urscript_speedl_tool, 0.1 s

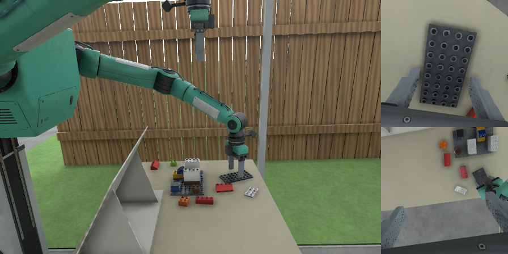R 26 18 780, 0 100 0, 0 0 100, 110. L 173 487 964, 0 100 0, 35 0 -94, 67. Base. Camera 521, -1 29 96, 100 4 0

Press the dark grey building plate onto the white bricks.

speedl(in_tool([0.000, 0.000, 0.000, 0.00, 0.00, 0.00]), a=5) # right
rq_move(0) # right
speedl(in_tool([0.000, 0.000, 0.043, 0.00, 0.00, 0.00]), a=5) # left
rq_move(99) # left
set_base([0.000, 0.000, 0.00])
